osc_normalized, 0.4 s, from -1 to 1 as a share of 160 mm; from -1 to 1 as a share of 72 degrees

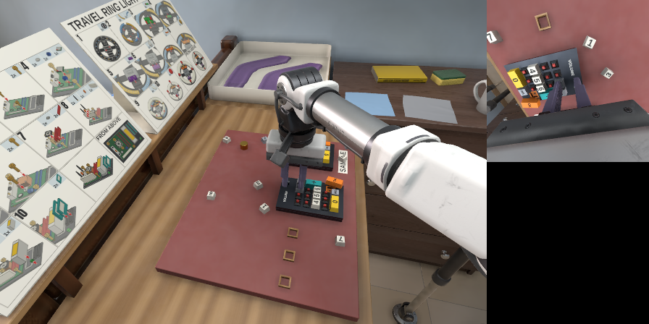R 649 24 930, -1 1 -100, 100 2 -1, 24. Camera 606 467 1387, 25 -70 -67, -96 -28 -6

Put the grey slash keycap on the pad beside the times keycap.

[0.154, -0.241, 0.103, 0.002, -0.006, -0.164, 0.56]
